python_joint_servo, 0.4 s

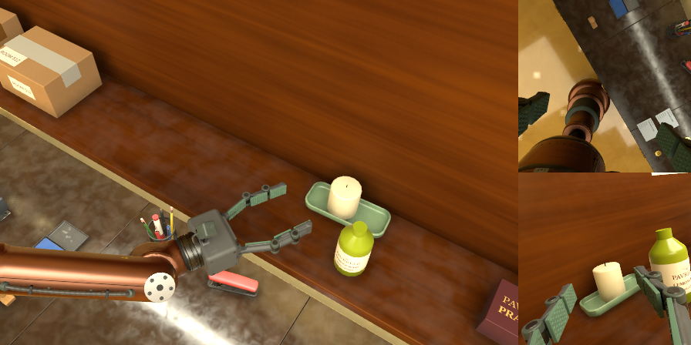R joints 113 -3 131 125 42 -29 41, 498 -670 81, 26 -97 0, -97 -26 1, 84. L joints 121 33 -70 80 122 -103 79, 507 -60 207, 0 0 -100, 0 -100 0, 138. Torso joints 686. Camera 10 -513 816, 62 -13 -78, -20 -98 0
right.servo_j([1.968, -0.059, 2.281, 2.180, 0.728, -0.505, 0.724])
right.gripper.move(0.084)
left.servo_j([2.106, 0.570, -1.222, 1.390, 2.128, -1.804, 1.374])
left.gripper.move(0.138)
torso.move(0.686)

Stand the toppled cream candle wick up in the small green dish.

right.servo_j([1.966, -0.059, 2.280, 2.176, 0.731, -0.502, 0.722])
left.servo_j([2.106, 0.568, -1.222, 1.387, 2.127, -1.805, 1.374])
